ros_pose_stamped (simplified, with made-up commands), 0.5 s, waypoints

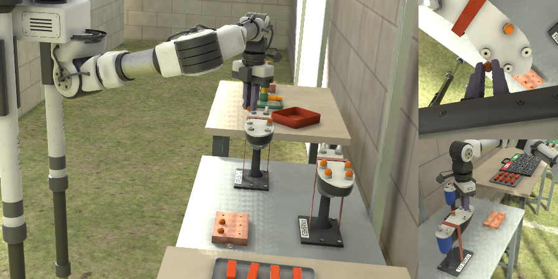R 665 199 945, 0 1 -100, 82 -57 0, 13. Base. Camera 694 -1419 1390, -8 94 -32, 99 10 5
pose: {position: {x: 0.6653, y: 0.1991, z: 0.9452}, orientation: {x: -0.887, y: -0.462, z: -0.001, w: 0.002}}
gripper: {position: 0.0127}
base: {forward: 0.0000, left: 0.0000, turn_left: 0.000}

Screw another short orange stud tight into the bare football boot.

pose: {position: {x: 0.6671, y: 0.2069, z: 0.9413}, orientation: {x: -0.877, y: -0.481, z: -0.001, w: 0.003}}
gripper: {position: 0.0000}
base: {forward: -0.0002, left: 0.0006, turn_left: 0.000}
